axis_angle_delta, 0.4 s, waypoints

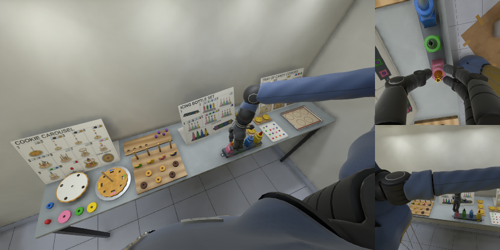R 537 -414 121, 0 1 -100, -99 14 0, 24, tips 0 -24 176, 15 22 177, -15 24 178. Base. Head -15 50. Camera 138 -20 886, 61 -16 -77, -26 -97 0

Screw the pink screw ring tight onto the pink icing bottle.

position: 0.0 0.0 -0.1; rotation: 0.00 0.00 -1.00 44.7; gripper: 0.9; thumb: 0.0 1.0 -0.3; index: 0.0 -0.8 -0.2; middle: 0.0 -1.0 -0.3
base: 0.0 0.0 0.0
head: 0.1 0.0
